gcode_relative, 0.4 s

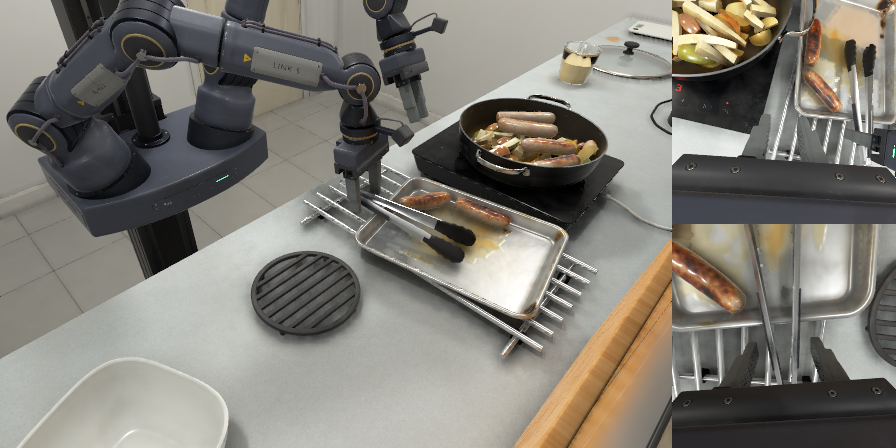R 538 156 70, 13 3 -99, 20 -98 0, 60. L 503 341 162, 52 -4 -85, 20 -97 17, 30. Camera 987 -370 585, -54 54 -65, 70 71 1

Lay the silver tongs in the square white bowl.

T1 G91 G1 X-0.3 Y0.5 Z-0.4 A-0.1 B0.1 C0.0 S20.0
